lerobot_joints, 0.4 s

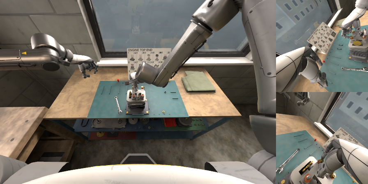R joints 122 30 -137 125 22 -39 144, 553 30 212, 1 6 -100, 94 33 3, 7, tips 17 34 122, 18 68 124, 7 46 76, -11 44 68. L joints 85 89 -89 129 77 -40 31, 580 287 297, 0 0 -100, -81 58 0, 13, tips 16 -30 123, 18 -72 124, 7 -47 80, -11 -44 71. Torso joints 824. Base. Head 0 50. Camera 133 2 668, 64 0 -77, 0 -100 0
{"right_j1.pos": 121.6, "right_j2.pos": 30.3, "right_j3.pos": -137.3, "right_j4.pos": 124.7, "right_j5.pos": 21.9, "right_j6.pos": -38.9, "right_j7.pos": 144.3, "right_grip.pos": 7, "right_thumb_x.pos": 16.9, "right_thumb_y.pos": 33.9, "right_thumb_z.pos": 122.4, "right_index_x.pos": 18.1, "right_index_y.pos": 67.8, "right_index_z.pos": 123.6, "right_middle_x.pos": 7.0, "right_middle_y.pos": 46.4, "right_middle_z.pos": 76.4, "right_ring_x.pos": -10.6, "right_ring_y.pos": 43.5, "right_ring_z.pos": 68.4, "left_j1.pos": 85.2, "left_j2.pos": 89.4, "left_j3.pos": -89.5, "left_j4.pos": 129.4, "left_j5.pos": 77.0, "left_j6.pos": -39.7, "left_j7.pos": 31.1, "left_grip.pos": 13, "left_thumb_x.pos": 16.2, "left_thumb_y.pos": -29.6, "left_thumb_z.pos": 122.6, "left_index_x.pos": 17.9, "left_index_y.pos": -71.7, "left_index_z.pos": 124.0, "left_middle_x.pos": 7.1, "left_middle_y.pos": -46.8, "left_middle_z.pos": 79.6, "left_ring_x.pos": -10.9, "left_ring_y.pos": -43.6, "left_ring_z.pos": 71.2, "t1.pos": 823.9, "forward.pos": 0.0, "left.pos": 0.0, "turn_left.pos": 0.0, "pan.pos": -0.1, "tilt.pos": 50.0}

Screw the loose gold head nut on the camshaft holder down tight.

{"right_j1.pos": 118.0, "right_j2.pos": 34.8, "right_j3.pos": -136.1, "right_j4.pos": 121.6, "right_j5.pos": 13.8, "right_j6.pos": -30.4, "right_j7.pos": 133.9, "right_grip.pos": 8, "right_thumb_x.pos": 16.5, "right_thumb_y.pos": 33.2, "right_thumb_z.pos": 122.3, "right_index_x.pos": 17.8, "right_index_y.pos": 68.2, "right_index_z.pos": 123.5, "right_middle_x.pos": 7.0, "right_middle_y.pos": 46.8, "right_middle_z.pos": 79.5, "right_ring_x.pos": -10.6, "right_ring_y.pos": 43.6, "right_ring_z.pos": 70.8, "left_j1.pos": 85.2, "left_j2.pos": 89.2, "left_j3.pos": -89.5, "left_j4.pos": 129.3, "left_j5.pos": 76.9, "left_j6.pos": -39.8, "left_j7.pos": 31.2, "left_grip.pos": 12, "left_thumb_x.pos": 16.3, "left_thumb_y.pos": -29.5, "left_thumb_z.pos": 122.6, "left_index_x.pos": 17.9, "left_index_y.pos": -71.5, "left_index_z.pos": 123.9, "left_middle_x.pos": 7.1, "left_middle_y.pos": -46.8, "left_middle_z.pos": 79.7, "left_ring_x.pos": -10.9, "left_ring_y.pos": -43.6, "left_ring_z.pos": 71.2, "t1.pos": 823.8, "forward.pos": 0.0, "left.pos": 0.0, "turn_left.pos": 0.0, "pan.pos": -0.1, "tilt.pos": 50.0}
